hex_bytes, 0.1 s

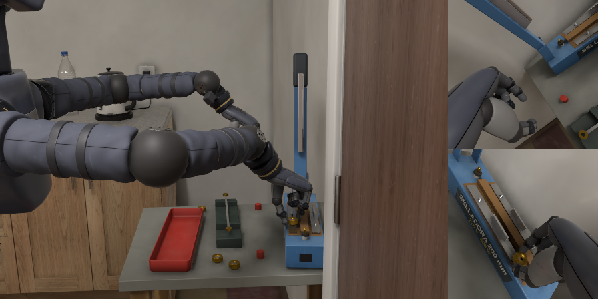R 141 444 1134, 5 100 1, 91 -5 42, 7, tips 15 32 124, 15 64 125, 7 44 64, -10 41 57, -21 41 51. L 50 373 1458, 0 100 0, -99 0 10, 19, tips 15 -23 125, 15 -70 126, 6 -43 74, -10 -41 66, -22 -39 59. Base. Camera 525, -1 24 97, 100 2 0

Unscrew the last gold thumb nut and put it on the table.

8017FB7FE7F98156A1FFF80080080080080080080180D7EE800800800800800800800800800800800800CE1800800800800800800800800800800800800800800800800800800
